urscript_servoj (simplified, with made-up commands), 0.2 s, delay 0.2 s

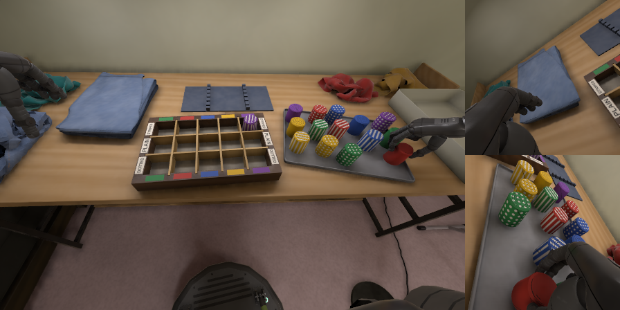R joints 112 94 -103 68 124 -75 -71, 387 -627 57, 0 -1 -100, 77 64 0, 37, tips 15 20 124, 24 73 126, 6 71 125, -10 40 63, -21 39 57. L joints 100 61 -57 113 75 -96 46, 496 283 237, 0 0 -100, -100 0 0, 96, tips 15 12 123, 21 -106 124, 4 -106 125, -13 -107 122, -28 -104 102. Torso joints 182. Base. Head -11 43. Camera 154 -18 466, 59 -14 -79, -19 -98 3
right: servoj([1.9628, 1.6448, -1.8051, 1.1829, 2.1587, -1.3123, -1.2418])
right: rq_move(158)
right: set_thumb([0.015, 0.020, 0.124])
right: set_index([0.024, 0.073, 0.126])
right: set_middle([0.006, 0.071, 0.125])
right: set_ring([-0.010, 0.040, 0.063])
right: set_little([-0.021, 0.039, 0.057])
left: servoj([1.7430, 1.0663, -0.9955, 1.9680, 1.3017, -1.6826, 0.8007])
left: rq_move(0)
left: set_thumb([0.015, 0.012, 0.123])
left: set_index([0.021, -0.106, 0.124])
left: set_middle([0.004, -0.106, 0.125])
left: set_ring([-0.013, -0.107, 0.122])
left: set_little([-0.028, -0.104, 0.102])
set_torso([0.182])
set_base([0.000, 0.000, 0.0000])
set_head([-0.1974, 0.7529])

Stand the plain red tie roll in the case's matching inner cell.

right: servoj([2.0145, 1.6346, -1.6829, 1.1818, 2.0729, -1.4442, -1.1491])
right: rq_move(170)
right: set_thumb([0.015, 0.022, 0.124])
right: set_index([0.024, 0.070, 0.125])
right: set_middle([0.006, 0.068, 0.125])
right: set_ring([-0.010, 0.040, 0.062])
right: set_little([-0.021, 0.039, 0.056])
left: servoj([1.7424, 1.0675, -0.9953, 1.9679, 1.3020, -1.6817, 0.7999])
